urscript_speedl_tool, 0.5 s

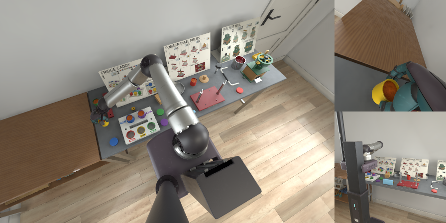R -456 815 310, 0 100 0, -99 0 -12, 45, tips 16 15 124, 24 74 125, 6 75 125, -10 43 56, -22 42 51. Base. Camera 904, 0 90 43, 100 0 0

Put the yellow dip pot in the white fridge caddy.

speedl(in_tool([0.068, -0.203, -0.027, -0.01, 0.00, -0.41]), a=5)
rq_move(175)
set_thumb([-0.001, -0.002, 0.002])
set_index([0.000, 0.002, 0.001])
set_middle([0.000, 0.001, 0.002])
set_ring([0.000, 0.000, 0.000])
set_little([0.000, 0.000, 0.000])
set_base([0.000, 0.000, 0.000])
